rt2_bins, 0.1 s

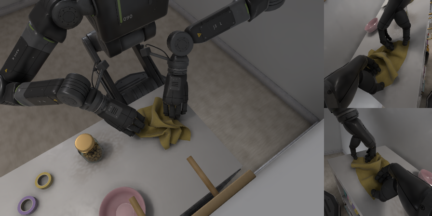R 375 -198 17, -4 30 -95, 90 43 9, 29, tips 16 22 124, 21 67 125, 4 66 125, -12 68 122, -28 67 109. L 405 -76 15, 1 0 -100, -74 68 -1, 32, tips 13 -20 124, 21 -68 125, 4 -67 125, -12 -65 122, -28 -67 109. Camera 725 -305 660, -45 27 -85, 57 82 -3

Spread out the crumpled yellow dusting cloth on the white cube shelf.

0 128 128 128 128 128 128 200 128 129 128 128 127 128 128 127 128 128 127 128 128 127 128 128 128 128 128 128 128 217 128 128 128 128 129 128 128 129 128 128 129 128 128 129 128
